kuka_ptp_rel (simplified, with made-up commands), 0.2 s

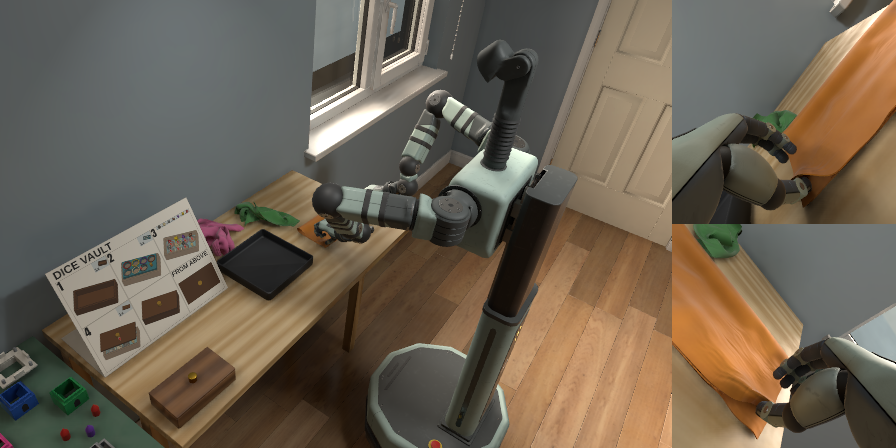R joints 102 21 33 117 29 62 -9, 489 -143 29, 26 1 -97, 97 -1 26, 27, tips 13 20 105, 17 59 105, 4 59 106, -11 59 102. L joints 93 24 35 112 -7 67 -53, 508 94 25, 37 -5 -93, -92 14 -38, 26, tips 13 -20 104, 20 -59 105, 5 -59 105, -9 -34 55. Torso joints 735. Base. Camera -263 1276 1194, 41 -67 -62, -82 -57 8

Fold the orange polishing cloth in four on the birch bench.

R: PTP_REL {A1 2.06, A2 1.91, A3 2.01, A4 2.36, A5 3.04, A6 -0.78, A7 0.68}
R: GRIP(27.2)
L: PTP_REL {A1 0.48, A2 2.83, A3 3.30, A4 2.57, A5 2.88, A6 0.47, A7 -1.24}
L: GRIP(26.0)
SET_torso({t1 -1.9})
